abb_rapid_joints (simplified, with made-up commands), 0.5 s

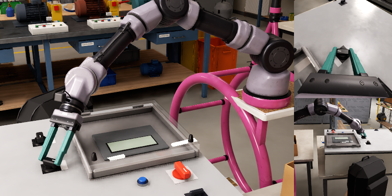R joints 105 61 31 70 17 22 106, 359 -950 1028, 49 -55 -67, -75 -66 0, 41. Camera 1305 -1081 1583, -85 38 -38, 41 91 0
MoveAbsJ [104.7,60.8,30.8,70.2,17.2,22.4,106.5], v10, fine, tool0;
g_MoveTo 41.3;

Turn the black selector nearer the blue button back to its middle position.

MoveAbsJ [91.4,53.8,13.9,78.6,33.0,2.7,129.0], v150, fine, tool0;
g_MoveTo 31.1;
